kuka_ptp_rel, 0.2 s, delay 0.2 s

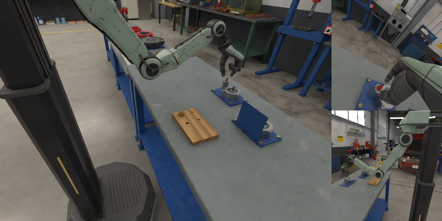R joints -1 28 90 -9 -82 12, 748 4 124, 0 0 -100, 98 -22 0, 14, tips 19 33 149, 20 80 150, 8 52 88, -14 49 79. Torso joints 731. Base. Camera 112 -688 518, 30 75 -60, 93 -36 1

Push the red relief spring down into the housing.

PTP_REL {A1 -0.07, A2 -0.25, A3 0.53, A4 -0.03, A5 -0.27, A6 0.02}
GRIP(14.1)
